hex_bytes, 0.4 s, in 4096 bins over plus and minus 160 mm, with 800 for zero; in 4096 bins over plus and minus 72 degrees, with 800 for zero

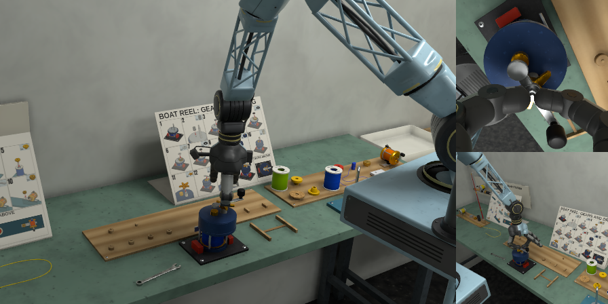R 44 789 1481, -1 100 0, -3 0 100, 3, tips 0 -14 158, 30 118 162, 0 12 160, -30 118 163. Base. Camera 926, 3 40 92, 100 -7 0

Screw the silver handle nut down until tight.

8087FA7EE7FE7FDA67FC08007CB8118008407CF80086F82A8007D6826800800800
